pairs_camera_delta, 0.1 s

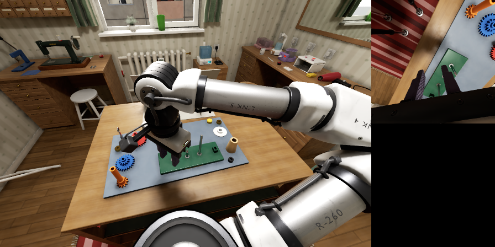R -46 96 395, 0 72 70, -81 -41 42, 35. Base. Head 0 44. Camera 543, 0 -72 -70

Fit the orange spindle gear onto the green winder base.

position x=-63 y=+5 z=+10 rotation rx=-0.2 ry=+5.5 rz=+6.1 | base forward=+0 left=+0 turn_left=+0.0
